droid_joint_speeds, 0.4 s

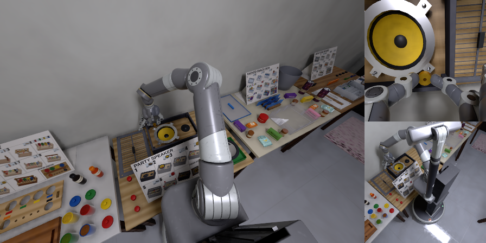R joints 18 52 45 91 -60 65 -62, 647 131 199, 0 0 -100, 8 100 0, 19, tips 0 -23 176, 30 107 171, 0 19 178, -30 96 176. Torso joints 816. Base. Camera 13 133 940, 61 -21 -77, -32 -95 0

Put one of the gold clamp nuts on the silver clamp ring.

[-0.05, 0.02, -0.01, -0.04, 0.00, 0.02, 0.01, 0.97, 0.000, 0.000, 0.000, 0.000, 0.000, 0.000, 0.000, 0.000, 0.000, 0.000, 0.000, 0.000, -0.002, 0.000, 0.000, 0.000]
